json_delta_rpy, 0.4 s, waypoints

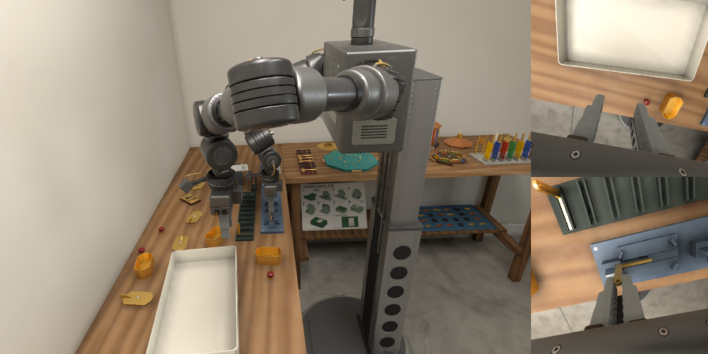R 332 -68 93, 0 0 -100, 1 -100 0, 9. L 441 340 284, 1 0 -100, 0 -100 0, 40. Base. Camera 318 1044 762, 3 -90 -43, -100 -1 -4

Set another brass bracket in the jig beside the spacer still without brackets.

{"right": {"position": {"x": -1.7, "y": 0.3, "z": -9.4}, "rotation": {"roll": 0.0, "pitch": 0.0, "yaw": -0.5}, "grip": 0.00}, "left": {"position": {"x": -0.1, "y": 0.0, "z": 0.0}}}
